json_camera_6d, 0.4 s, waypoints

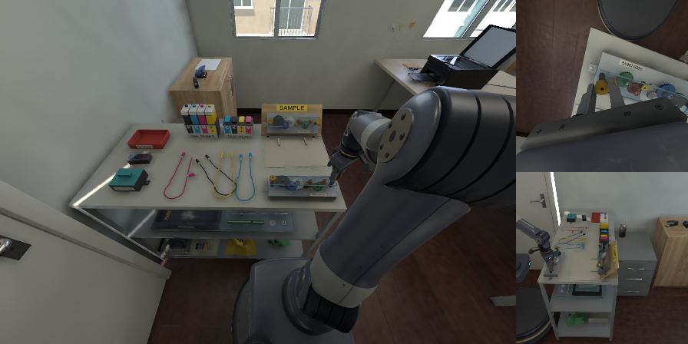R 290 16 640, 0 64 76, -83 43 -36, 25. Base. Head 0 50. Camera 594, 0 -64 -77
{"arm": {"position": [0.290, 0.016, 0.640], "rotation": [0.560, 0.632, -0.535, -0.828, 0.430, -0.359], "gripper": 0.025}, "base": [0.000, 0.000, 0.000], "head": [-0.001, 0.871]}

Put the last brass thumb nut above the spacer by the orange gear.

{"arm": {"position": [0.290, 0.020, 0.645], "rotation": [0.560, 0.633, -0.535, -0.829, 0.430, -0.359], "gripper": 0.001}, "base": [0.001, 0.000, 0.000], "head": [0.011, 0.872]}
